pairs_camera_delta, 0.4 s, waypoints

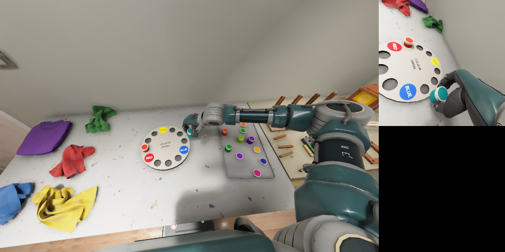R 9 32 665, 1 60 80, -77 -50 39, 28, tips 15 25 124, 24 69 125, 6 68 125, -10 42 56, -22 42 51. Base. Camera 654, 0 -61 -79

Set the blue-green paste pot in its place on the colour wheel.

position x=-38 y=+2 z=+3 rotation rx=+0.1 ry=-0.1 rz=+0.1 grip=-15 thumb thumb_x=+1 thumb_y=+16 thumb_z=-4 index index_x=-1 index_y=-7 index_z=-2 middle middle_x=+0 middle_y=-7 middle_z=-2 ring ring_x=+0 ring_y=+1 ring_z=-1 little little_x=+0 little_y=+0 little_z=+0
